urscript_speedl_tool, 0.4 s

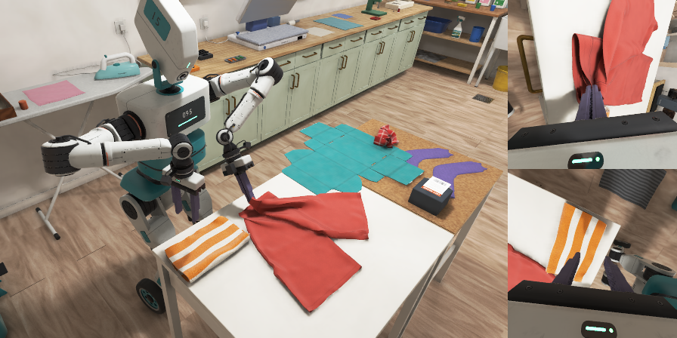R -193 805 852, 0 100 0, -86 0 51, 59. L 19 889 1027, 41 80 -43, 68 -58 -45, 2. Base. Camera 1099, 2 59 81, 100 -3 0

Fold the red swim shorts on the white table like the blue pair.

speedl(in_tool([-0.001, 0.000, 0.001, 0.00, 0.00, 0.37]), a=5) # right
rq_move(138) # right
speedl(in_tool([-0.008, -0.020, 0.024, 0.04, 0.01, 0.37]), a=5) # left
rq_move(249) # left
set_base([0.000, 0.000, 0.000])
